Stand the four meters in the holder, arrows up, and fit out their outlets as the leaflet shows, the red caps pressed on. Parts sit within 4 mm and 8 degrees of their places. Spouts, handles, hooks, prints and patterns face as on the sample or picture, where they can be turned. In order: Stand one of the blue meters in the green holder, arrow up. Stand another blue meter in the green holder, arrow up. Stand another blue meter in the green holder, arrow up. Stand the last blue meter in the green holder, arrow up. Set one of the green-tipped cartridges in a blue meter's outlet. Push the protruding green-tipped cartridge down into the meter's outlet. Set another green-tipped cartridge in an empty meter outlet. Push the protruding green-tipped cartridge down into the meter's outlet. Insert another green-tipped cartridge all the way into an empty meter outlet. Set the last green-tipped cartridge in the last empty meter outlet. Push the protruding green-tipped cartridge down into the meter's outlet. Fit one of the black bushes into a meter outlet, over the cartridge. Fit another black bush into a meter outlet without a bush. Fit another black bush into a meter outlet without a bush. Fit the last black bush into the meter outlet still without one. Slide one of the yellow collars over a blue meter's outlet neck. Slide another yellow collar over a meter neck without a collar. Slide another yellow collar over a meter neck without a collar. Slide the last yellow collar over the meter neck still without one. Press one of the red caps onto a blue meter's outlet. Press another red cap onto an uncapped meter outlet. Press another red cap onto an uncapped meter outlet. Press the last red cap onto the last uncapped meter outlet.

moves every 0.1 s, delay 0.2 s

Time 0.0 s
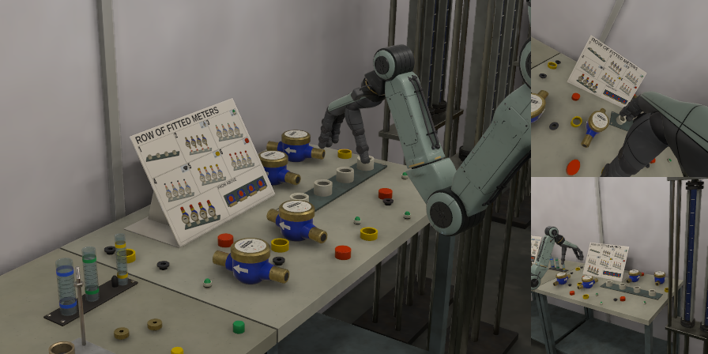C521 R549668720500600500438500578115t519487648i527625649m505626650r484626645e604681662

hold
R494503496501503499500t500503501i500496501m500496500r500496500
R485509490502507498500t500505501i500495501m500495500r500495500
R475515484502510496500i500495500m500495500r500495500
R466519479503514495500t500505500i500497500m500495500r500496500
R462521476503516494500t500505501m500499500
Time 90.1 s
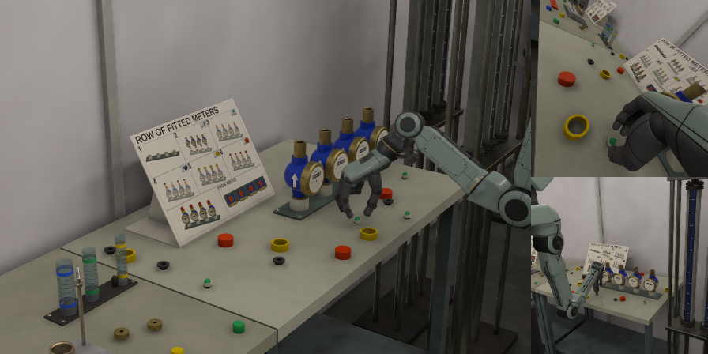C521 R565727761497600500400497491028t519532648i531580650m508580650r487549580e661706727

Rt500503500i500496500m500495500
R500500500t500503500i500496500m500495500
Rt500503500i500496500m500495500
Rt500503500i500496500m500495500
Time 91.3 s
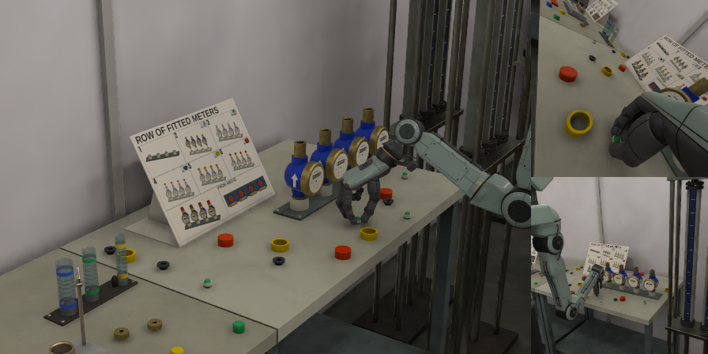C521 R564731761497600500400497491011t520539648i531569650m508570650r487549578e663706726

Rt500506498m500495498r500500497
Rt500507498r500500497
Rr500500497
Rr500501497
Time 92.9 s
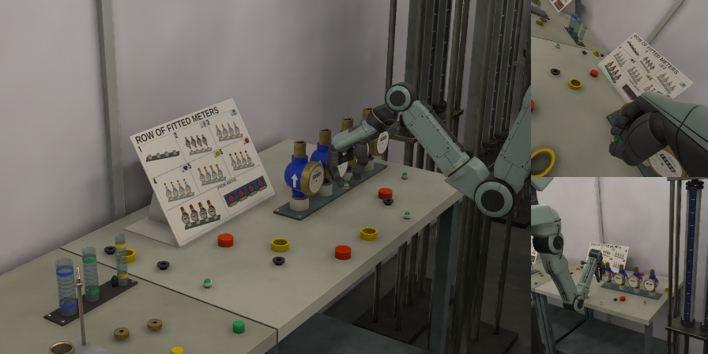C521 R555704768498600500402498518010t520539649i531568650m508569650r486552568e647702734

R475459516500516500500
R472462517501515500500
R469466518501514499500
R465475519501511499500
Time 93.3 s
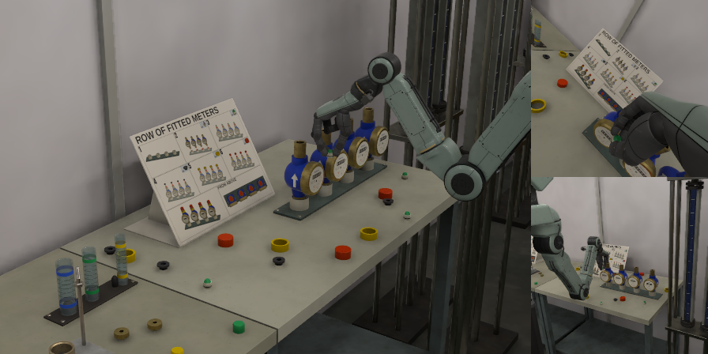C521 R544686775498600500410498543010t520540649i531568650m508569650r486552568e629694740

R464485519502508500500m500493497
R473499514502505500500
R485510508
R494510503
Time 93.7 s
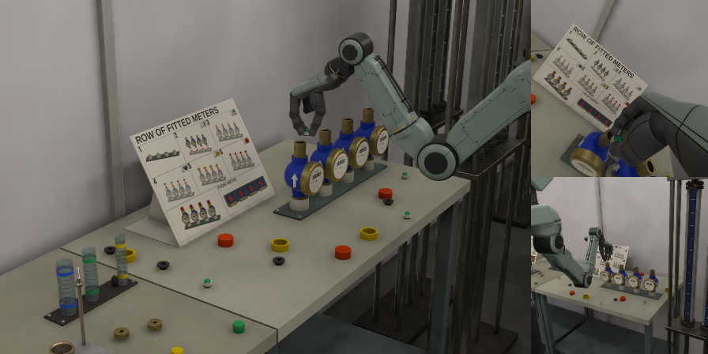C521 R529676783500600502417499556010t520540649i531568650m508569650r486552568e612682745

hold
hold
hold
R500501500500501500500
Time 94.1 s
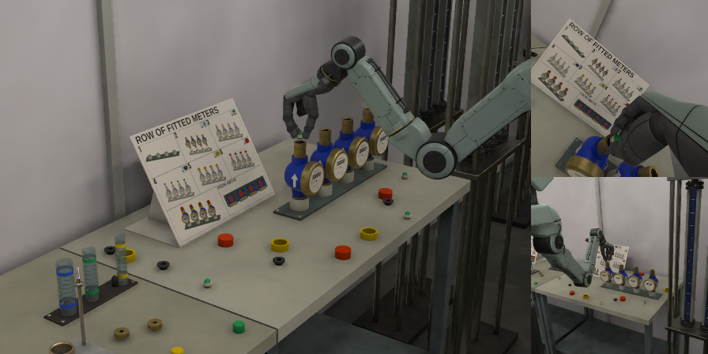C521 R526679784500600503418498557010t520540649i531568650m509569650r486552568e611681745

hold
hold
hold
R500502500
R500504500
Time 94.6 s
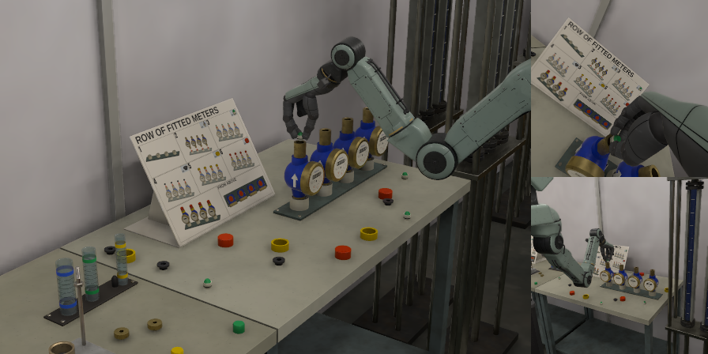C521 R526679784500600503418498558010t520540649i531568650m509569650r486552568e611682745

R500504500
R500503500
R500503500i500498499m499492496
R500503500
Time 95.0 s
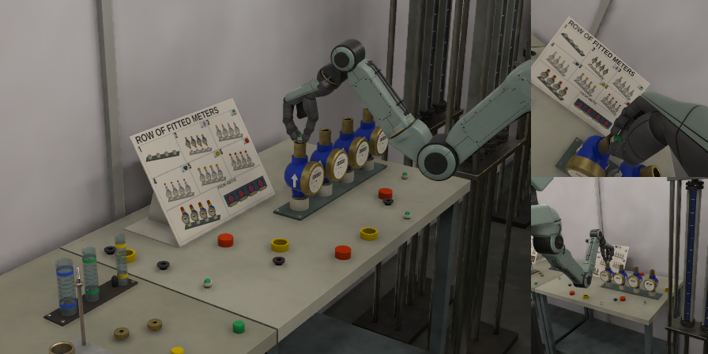C521 R526681784500600503418498558010t520540649i531568650m509569650r486552568e612682745

R500504500
R500504500
R500504500
hold
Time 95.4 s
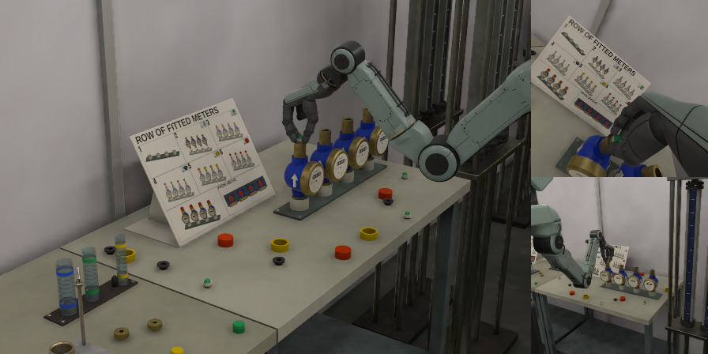C521 R526682784499600503418498558010t520540648i531568650m508569650r486552568e612683744

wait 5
R500502500t500505499i500499500m500496499
R500501500t501500500i500499500m500499500
R500500500t500499500i500501500m500501500
R500499500
Rt499500500i500502500m500501500
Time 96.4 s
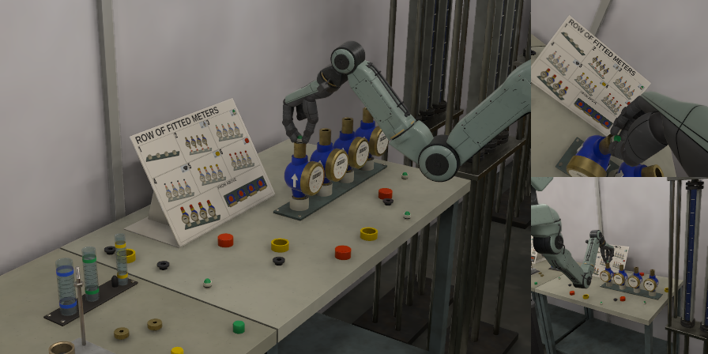C521 R526682784499600503418498558011t520539649i531568650m508569650r486552568e612683744

R500498500t500499500i500502500m500501500
Rt500495500i500505500m500505500r500500501
R500497500i500507500m500509499r500498505
R500493500t500497500m500506500r500499506
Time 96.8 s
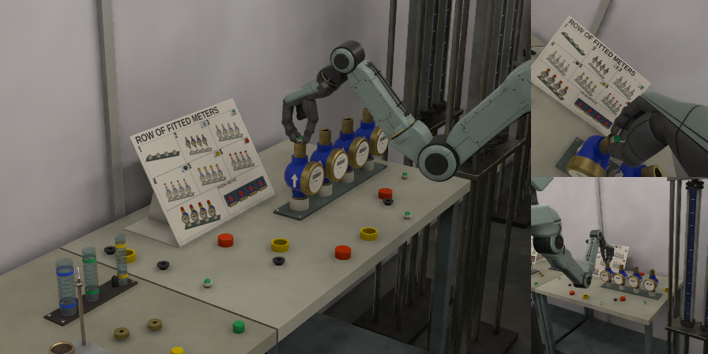C521 R526682784500600503418498558014t520537649i531570650m508571650r486552568e612683745

R500489500t499500500r500499506
R500488501t500501500i499502500r501499506
R500489501r501498505
R500493500t500501500r500498504
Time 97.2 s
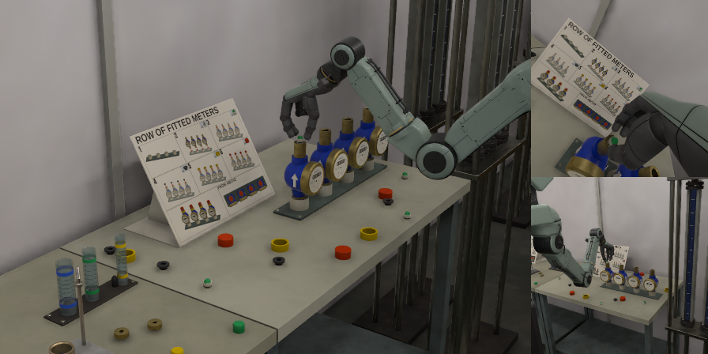C521 R526679784500600503418498558025t520533649i531577650m508578650r486551574e611681745

Rr500499502
hold
hold
Rt505502500i501505501m500501500
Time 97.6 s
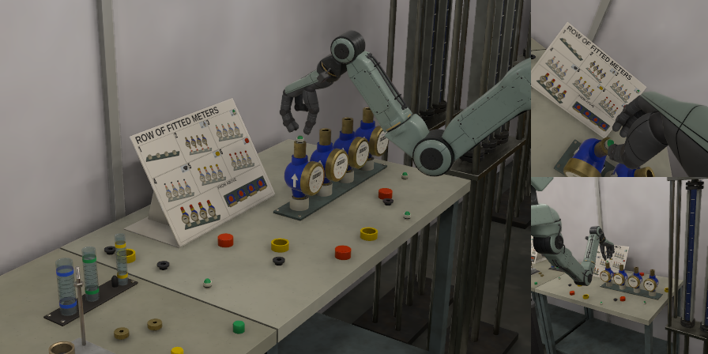C521 R526676785500600503418498558025t520534649i530578650m508578650r487548579e609680746

Rt533517496i503528502m500514504r500499508
Rt555538482i504562490m500554503r498510539
Rt553558463i503573475m499579491r494559563
Rt523565450i501560467m498580471r492611536
Rt495553456i500530478m498547474r494607497
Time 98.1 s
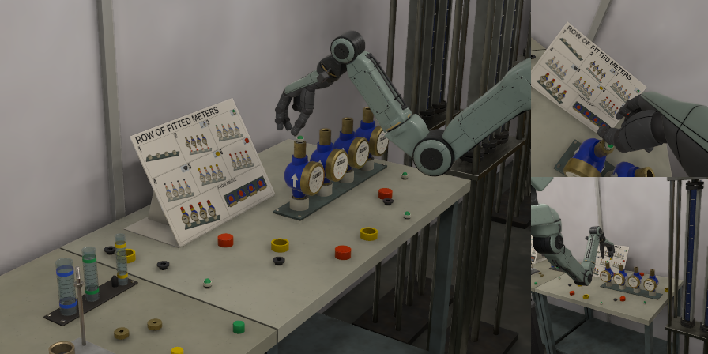C521 R526676785500600503418498558041t566560639i534625647m508615656r486551608e609680746

Rt490529475i500513488m498519484
Rt494509492i498500500m499502497
Rt500490508i492474521m499475515r500492505
Rt492474516i488435535m499420520r502447522
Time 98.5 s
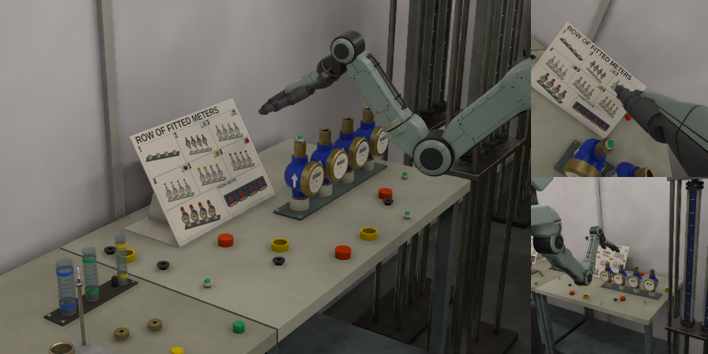C521 R526676785500600503418498558034t575621589i535670618m506678628r478667624e609680746

Rt479459515i492404526m501386482r506397499
Rt463451502i497420508m503410449r508400453
Rt464457492i500458497m502460450r506442442
Ri501483496
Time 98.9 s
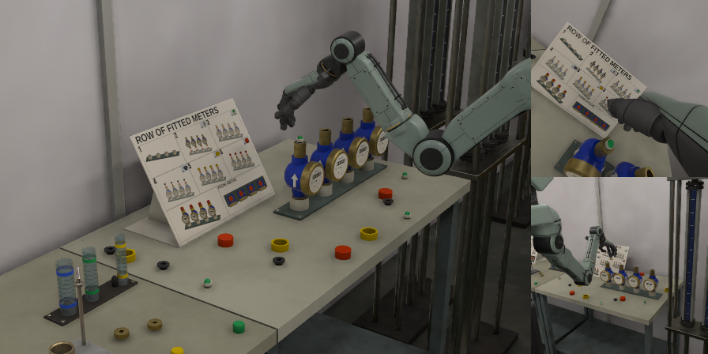C521 R526676785500600503418498558000t559589606i522588654m506572632r483581636e609680746

Rt491490495m501497492
Rt496497497i500496499m500500494r500500493
R501500500501500504500i500498499
R503501500502499510500i500498499
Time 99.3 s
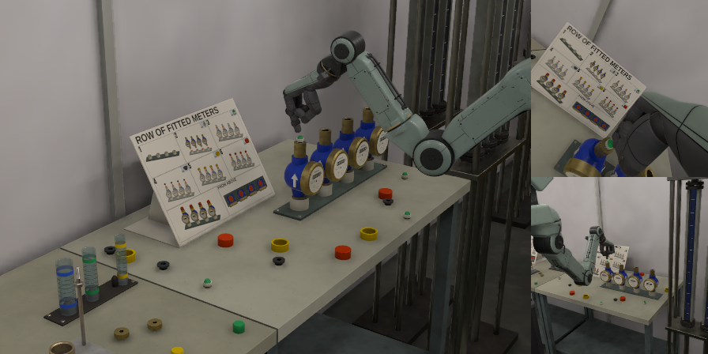C521 R526676785500600503418498558000t530555598i523559650m508552593r487548585e609680746

R506501500503499513500t499499500i500499500
R506501500504500516500
R505501500504500516500
R504502500503500513500
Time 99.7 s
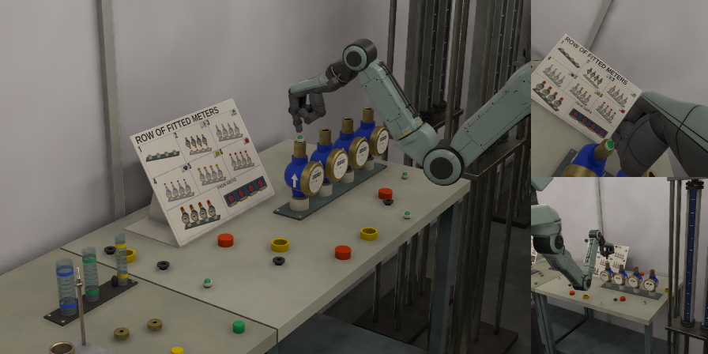C521 R527676785484598506419483557000t527553596i523558649m507553590r487548580e616685744

R503502500502500509500
hold
hold
hold
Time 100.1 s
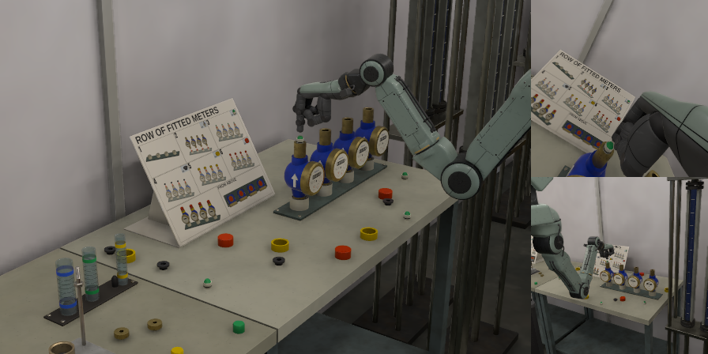C521 R528676785467594510424467556000t527553597i523558649m507553590r487548580e627693740

hold
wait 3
R500506500
R500512500
R500512500
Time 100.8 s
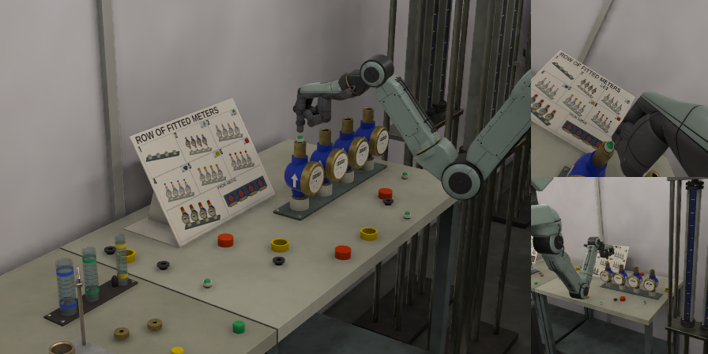C521 R528676785467594510424467556000t527553597i523558649m507553590r487548580e627693740

R500510500
R500511500
R500512501
R500514501
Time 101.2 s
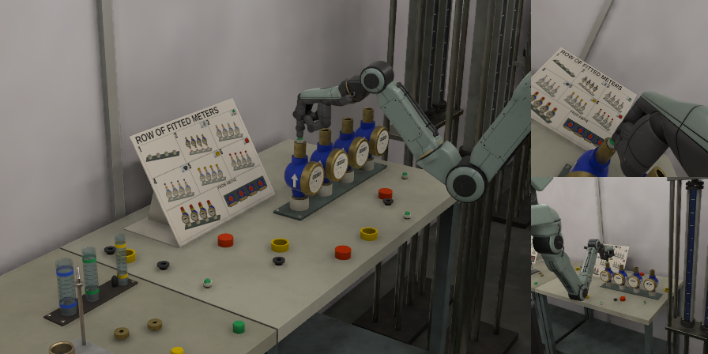C521 R528680785467594511424467556000t527553597i523558649m507553590r487548580e630695739

R499515501
R500515500
R500515500500500499500
R499515501
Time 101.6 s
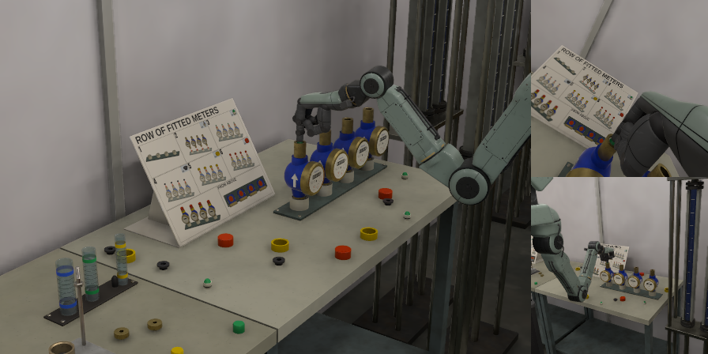C521 R527683785466594511424466556000t527553597i523557649m507553590r487548580e631696738

R499514501
R500511500
R500511500
hold
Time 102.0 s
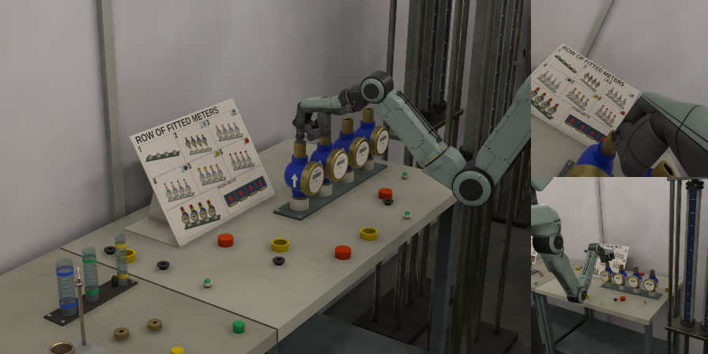C521 R527686785466593511424466555000t527553597i523557649m507553590r487548580e633697738

hold
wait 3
R499505501
R500499501
R500492500
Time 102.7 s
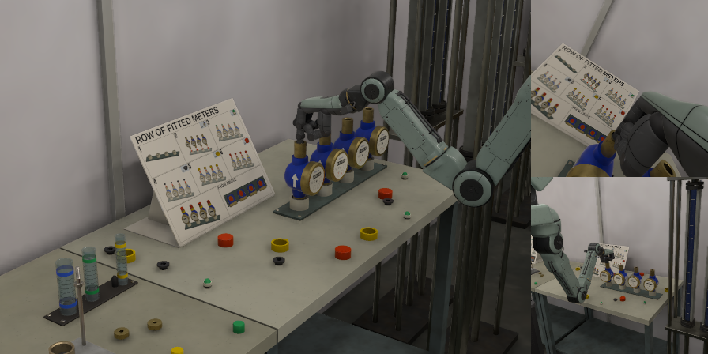C521 R528686785466593511424466555000t527553597i523557649m507553590r487548580e633697737

R500486500
R500482500
R500483500
R500490500
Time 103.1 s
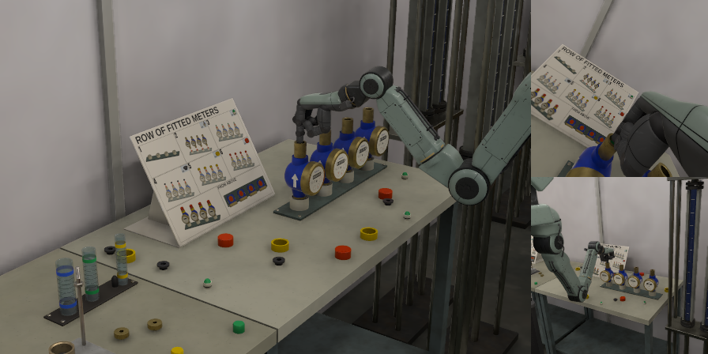C521 R527683785467594511424467556000t527553597i523558649m507553590r487548580e631696739

hold
R500500500
hold
Ri500501500
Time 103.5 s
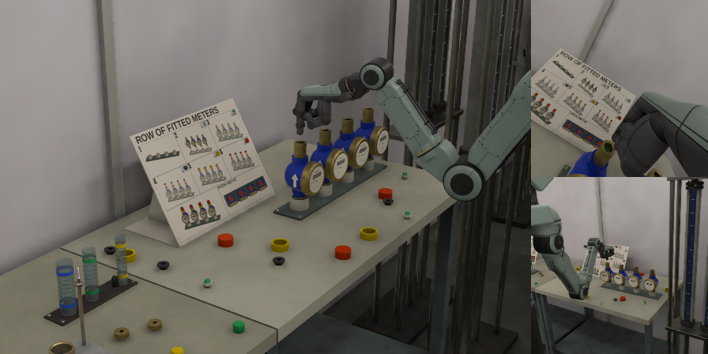C521 R527678785467594511424467556000t527553597i523558649m507553590r487548580e628694740

Rt500501509i499510503m500499505
Rt498491533i500532506m499505526
Rt494464550i501546504m499533551
Rt493442539i505552497m501563550
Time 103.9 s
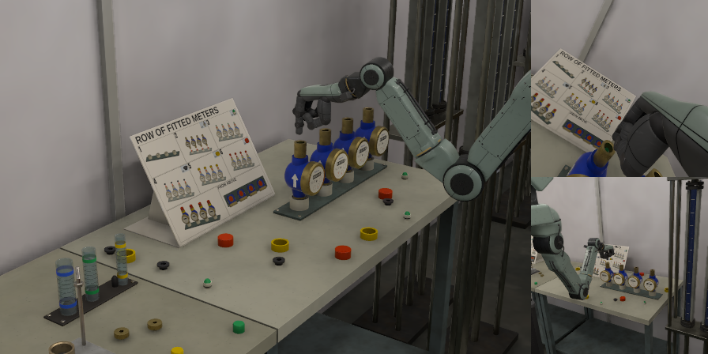C521 R527678785467594511424467556000t527553603i522565651m507552594r487548580e628694740

Rt495445516i507535495m502558529
Rt498469501i505520496m501534509
Rt500487498i504507498m501518500
Rt500496499
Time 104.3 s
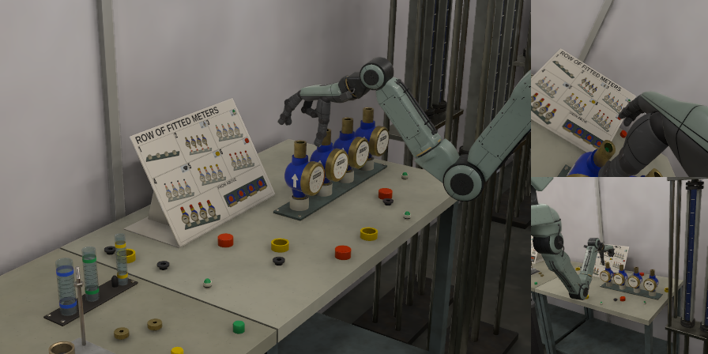C521 R527678785467594511424467556104t520494649i528621650m508613650r487548580e628694740

R502500501t500502500i501499500m500499499
R509500505500504499500t500506501i500498500m500491500
R518501510499508499500t500509501i500496499m500488500
R526502514499512498500t500510500i500495499m500489500
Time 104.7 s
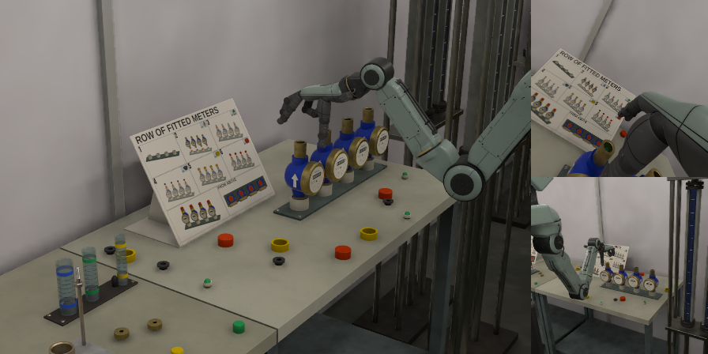C521 R528678785468594511424467556112t520490648i530620651m508622650r487548580e628694740

R533503518499515497500t499510500i501494498m500489500
R535503519499516497500t499510500i501493499m500490500
R533503518498515496500t500510500i500492500m500490500
R526502515498513497500t500511500i500491500m500489500
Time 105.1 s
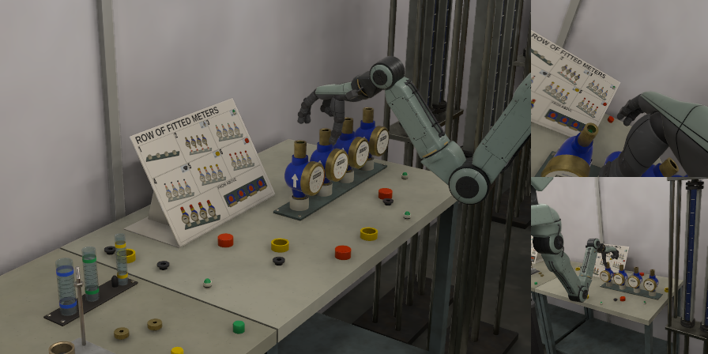C521 R541679793473595515436470571088t519502649i531612650m508607650r487548580e632696739

R518502511499509498500t500511500i500490500m500489500
R510501505500505498500t500510500i500489500m500489500
Rt500510500i500489500m500489500
Rt500509500i500489500m500490500
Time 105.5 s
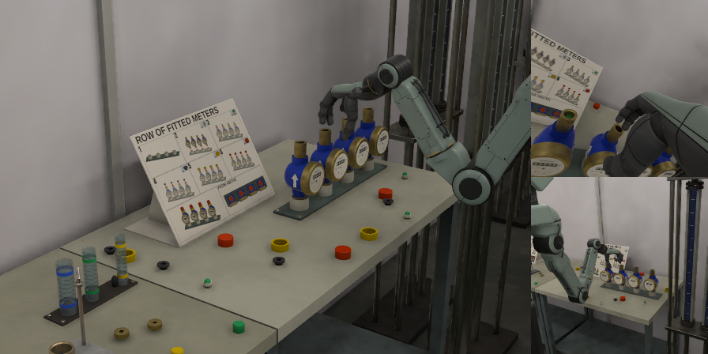C521 R552680798479596517448474581062t519516649i531600650m508593650r487548580e634697740

Rt500509500i500489500m500495500
Rt500505500i500494500m500499500
Rt500502499m500497499r500500499 B500500501
Rt500500499i500498500m500498500 B497500506
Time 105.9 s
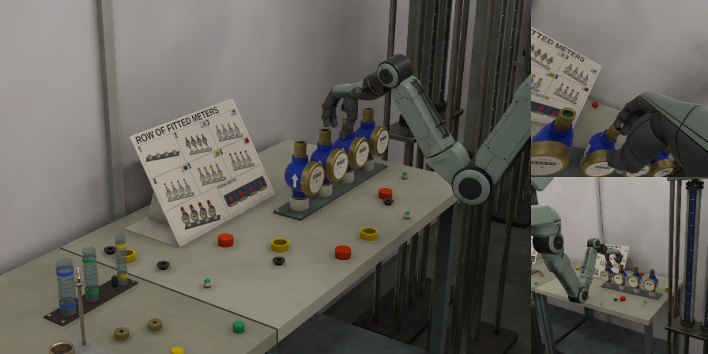C521 R552680798480596517448474582038t519527649i531585650m508582650r487548580e634697739

Rt500503500i500496500 B493500514
Rt500501500i500499500 B488500523
R500499498t500499501i500499500 B484500531
Rt500501500i500499500 B480499538
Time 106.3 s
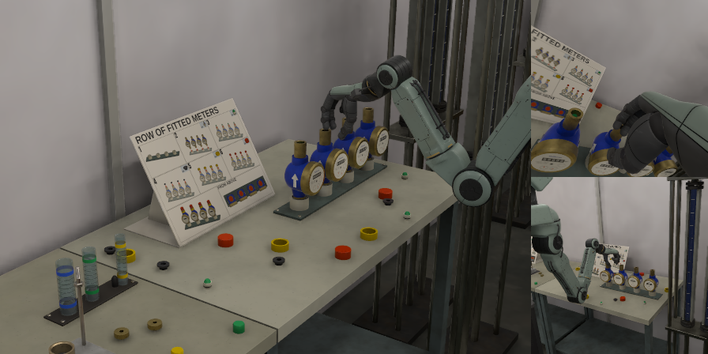C521 R550680793479596516446475580033t519529648i531582650m508581650r487548579e634697737

R500499499m500499500 B476499545
Rt500501500m500501500 B473499550
Rm500500499 B471499555
Rt500502500m500501500 B469498560
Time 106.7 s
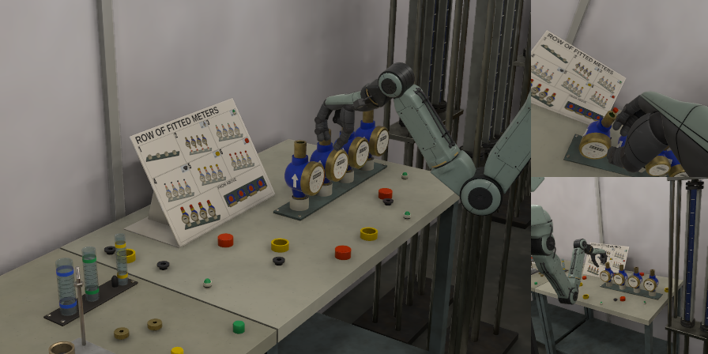C521 R545680768477596514436475573032t519530648i531581650m508580650r487548579e635697724

R500500499 B468498563
R500500499500499500500 B467498563
B466498563
B466498564
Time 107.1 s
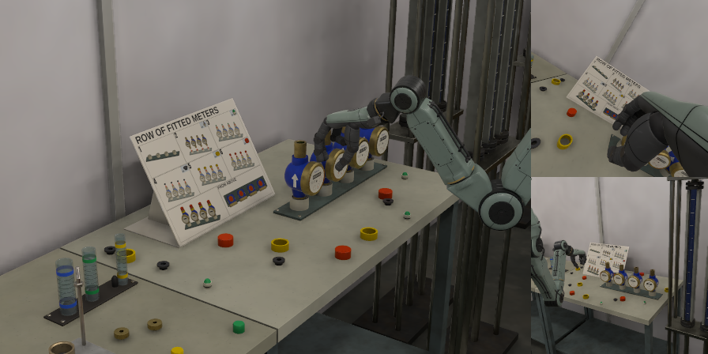C521 R544680729475596509423474559031t520531649i531581650m508581650r487548579e640697704

B468498562
B469498558
B471498554
B474498549
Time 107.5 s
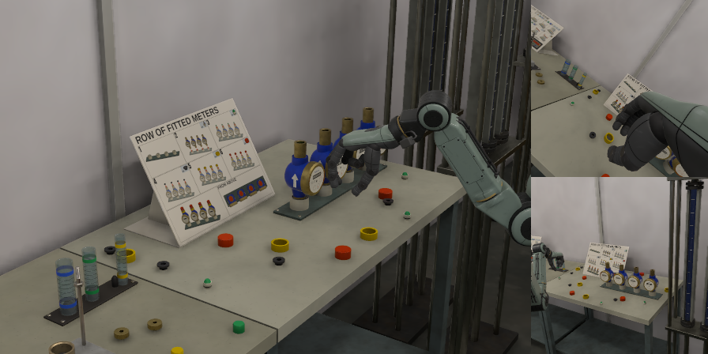C521 R550680689474596504413474542031t520532649i531581650m508581650r487548579e650697683

B477499543
R500500501 B480499536
B484499530
B489499522
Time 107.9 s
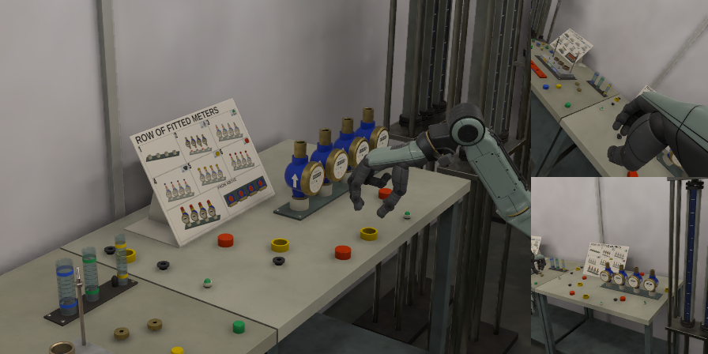C521 R561680660473596500408474529031t520532649i531581650m508581650r487548579e660697669

R499500501 B494499513
R498501503 B498499506
B503499504
B511499507
